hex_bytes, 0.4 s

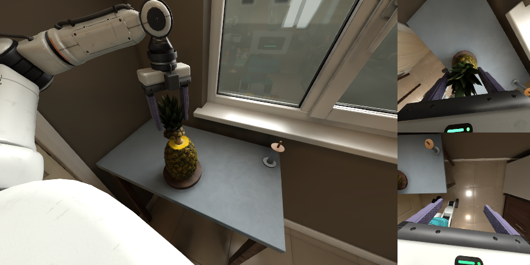R 417 111 43, 0 100 0, 84 0 -54, 128. L -88 256 365, 0 100 1, 80 0 60, 86. Base. Head 33 40. Camera 524, 0 64 77, 100 0 0

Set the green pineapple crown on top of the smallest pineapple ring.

8008008008008008000006D97FA7F8800800800593800800800800800
